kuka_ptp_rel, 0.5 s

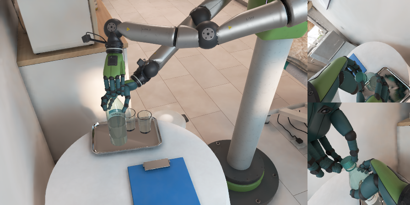R joints 57 -19 -75 18 -17 -10 146, 729 216 193, 29 81 -51, 94 -33 1, 63, tips 16 9 124, 21 84 125, 4 89 125, -12 90 121, -28 83 110. L joints 69 -2 -34 28 -6 -99 95, 729 212 279, -1 -1 -100, -14 -99 1, 25, tips 16 -26 124, 21 -66 126, 4 -65 125, -12 -60 122, -28 -88 110. Camera 674 1051 896, -9 -77 -64, -99 13 -1

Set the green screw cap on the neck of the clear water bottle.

R: PTP_REL {A1 0.03, A2 -0.32, A3 0.27, A4 -0.63, A5 -0.59, A6 0.30, A7 0.32}
R: GRIP(48.0)
L: PTP_REL {A1 -9.24, A2 11.08, A3 -6.04, A4 25.29, A5 8.72, A6 4.97, A7 -20.22}
L: GRIP(10.3)
